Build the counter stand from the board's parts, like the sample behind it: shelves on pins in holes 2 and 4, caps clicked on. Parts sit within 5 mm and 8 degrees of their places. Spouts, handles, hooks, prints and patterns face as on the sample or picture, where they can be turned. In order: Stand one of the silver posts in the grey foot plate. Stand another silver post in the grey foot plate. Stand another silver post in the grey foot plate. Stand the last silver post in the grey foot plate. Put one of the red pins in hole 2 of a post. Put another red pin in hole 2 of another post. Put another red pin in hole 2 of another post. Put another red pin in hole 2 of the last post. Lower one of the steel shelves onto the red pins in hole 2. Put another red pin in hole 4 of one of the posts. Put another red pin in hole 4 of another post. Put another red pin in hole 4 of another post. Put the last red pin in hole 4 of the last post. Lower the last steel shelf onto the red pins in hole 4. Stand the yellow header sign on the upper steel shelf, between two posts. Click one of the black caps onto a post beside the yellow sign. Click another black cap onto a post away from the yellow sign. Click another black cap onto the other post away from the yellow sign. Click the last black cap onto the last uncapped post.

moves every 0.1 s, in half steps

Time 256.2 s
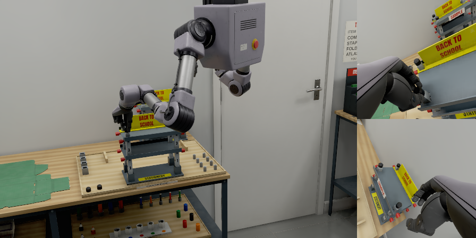C518 R510622831500600500424500565038t515520624i523573625m505573626r489540566l473538559e571627774 L433652694503600509552506415014t514469624i522440626m505439625r488457555l472460551e492614604

L500502500t509451470i498530484m500524486
L500506500t509449467i497532483m500525485
L500508498
L502512498
L505518497
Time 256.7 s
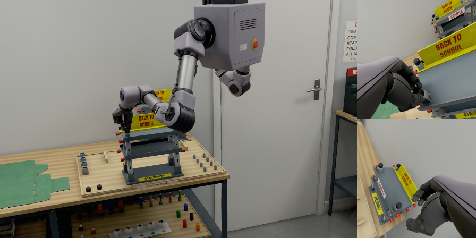C518 R510622831500600500424500565038t515520624i523573625m505573626r489540566l473538559e572627774 L433653694503600509552506415013t513468624i522441626m505439625r488457555l472460551e493614605

L505520497
L505522495
hold
L505522495498500498500
hold
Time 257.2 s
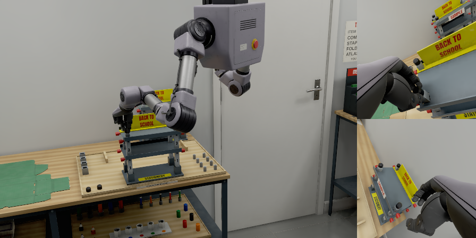C518 R509622831500600500424500565038t515520624i523573625m505573626r489540566l473538559e572627774 L433653694502600510552507415013t513468624i522441626m505439625r488457555l472460551e494614605

L503518494
L503512496
L500506498
L500498498
L500496498t511449467
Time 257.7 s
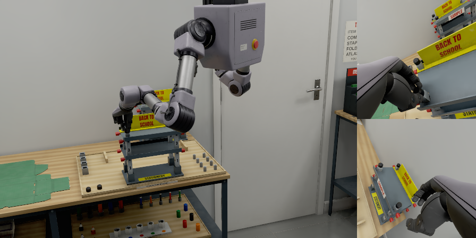C518 R510622831500600500424500565038t515520624i523573625m505573626r489540566l473538559e571627774 L433653694503600509552506415013t512468624i522441626m505439625r488457555l472460551e493614604

L498494500
hold
hold
hold
hold
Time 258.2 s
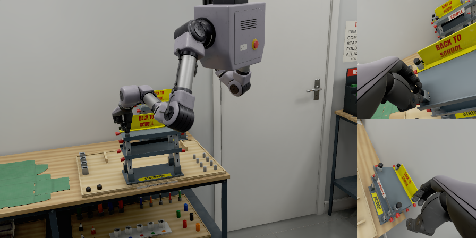C518 R510622831500600500424500565038t515520624i523573625m505573626r489540566l473538559e571627774 L433653694503600509552506415013t512468624i522441626m505439625r488457555l472460551e492613604

L500498502t508459478i498524489m500521489
L500500500t502484495i499509497m500508497
L500502500t500501500i500499500m500499500
hold
hold
